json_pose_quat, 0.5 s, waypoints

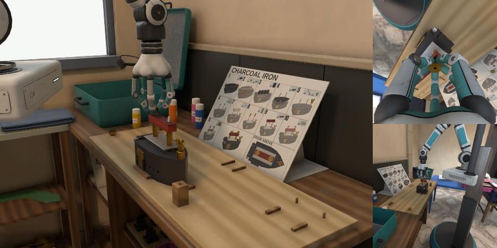R 405 202 195, 0 -1 -100, 99 17 0, 22, tips 0 -17 147, 18 -6 146, 12 15 147, -12 16 146, -18 -6 146. Base. Camera 398 -746 428, 10 95 -29, 99 -10 -1
{"arm": {"position": [0.405, 0.202, 0.195], "rotation": [0.004, 0.645, 0.764, -0.003], "gripper": 0.022, "thumb": [0.000, -0.017, 0.147], "index": [0.018, -0.006, 0.146], "middle": [0.012, 0.015, 0.147], "ring": [-0.012, 0.016, 0.146], "little": [-0.018, -0.006, 0.146]}, "base": [0.000, 0.000, 0.000]}

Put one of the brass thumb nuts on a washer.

{"arm": {"position": [0.406, 0.203, 0.195], "rotation": [0.005, 0.935, 0.354, 0.002], "gripper": 0.007, "thumb": [-0.001, -0.007, 0.142], "index": [0.008, -0.001, 0.141], "middle": [0.004, 0.005, 0.140], "ring": [-0.003, 0.006, 0.140], "little": [-0.006, -0.004, 0.140]}}
